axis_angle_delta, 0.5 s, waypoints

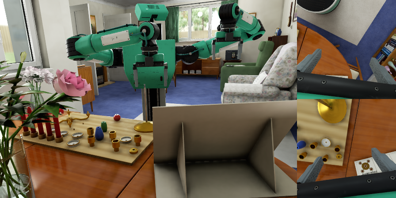R 575 50 263, 0 0 -100, 0 100 0, 110. L 352 406 344, 0 0 -100, 0 100 0, 110. Base. Camera 1427 133 427, -96 -11 -26, -10 99 -5

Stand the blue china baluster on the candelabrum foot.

right position: -0.3 -7.2 -4.1; rotation: 0.10 0.33 -0.94 32.9; gripper: 9.0
left position: 0.0 0.0 0.0
base: 0.0 0.0 0.0
